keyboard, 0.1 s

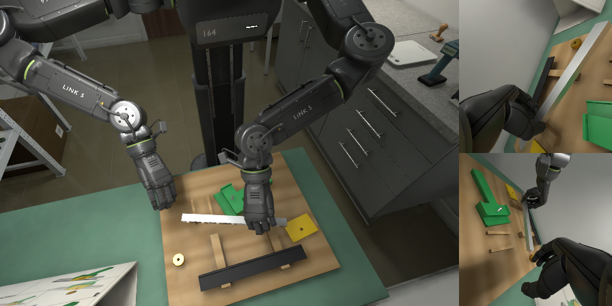R -174 510 264, -14 95 -28, 71 -10 -70, 38, tips 12 14 105, 17 65 106, 4 65 105, -11 65 102, -23 67 92. L 56 533 211, 25 97 -4, 16 0 99, 13, tips 13 -27 104, 17 -53 105, 3 -52 105, -10 -48 102, -23 -49 92. Base. Camera 613, -2 79 61, 100 2 0

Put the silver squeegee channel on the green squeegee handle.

R> x1 L> a4 w1 e4 x13
